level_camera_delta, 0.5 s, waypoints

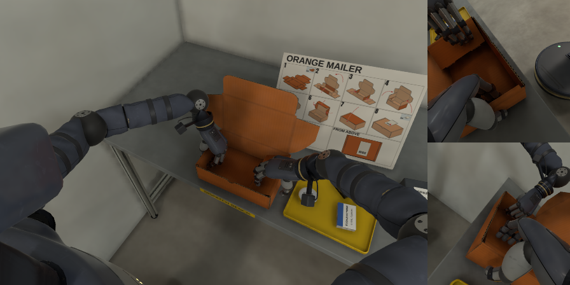R 115 751 429, -12 99 7, -87 -14 47, 59, tips 15 10 124, 21 83 125, 4 85 125, -13 84 122, -27 87 109. L -78 790 557, -32 95 -3, -80 -25 54, 4, tips 16 -37 124, 21 -55 123, 5 -56 124, -12 -55 121, -27 -55 109. Base. Camera 1675, -6 78 63, 100 7 0

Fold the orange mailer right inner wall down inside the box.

R500521501495500491485t500510500i500495500m500496500r500493500l500492500 L500505500500500501496t501467484i499515494m500505498r500503499l500500500 B500500500
